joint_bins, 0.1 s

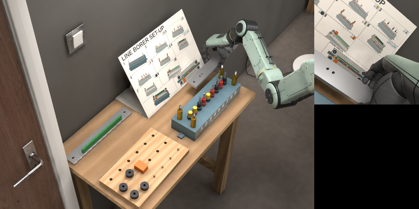R joints 46 25 78 22 -73 -38, 583 -399 93, 0 -1 -100, 99 -17 0, 44, tips 20 24 149, 31 87 150, 8 88 150, -13 50 68. Torso joints 721. Base. Camera 71 1035 1426, 33 -59 -73, -87 -49 0

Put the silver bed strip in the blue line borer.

127 126 142 126 117 134 65 128 128 128 128 128 128 128 128 128 128 130 127 128 128 128 128
